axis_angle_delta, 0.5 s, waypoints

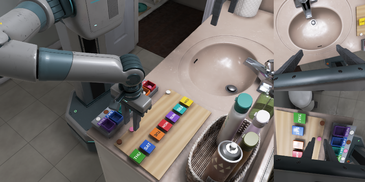R 565 -270 53, -1 0 -100, -99 -10 1, 32. L 550 282 243, 0 0 -100, 0 -100 0, 128. Camera 899 -579 726, -47 48 -74, 71 70 0

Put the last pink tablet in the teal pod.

right position: -0.1 0.1 -0.2; rotation: -0.19 -0.81 0.56 0.4
left position: 0.0 0.0 0.0; rotation: -0.07 -0.99 -0.07 0.1
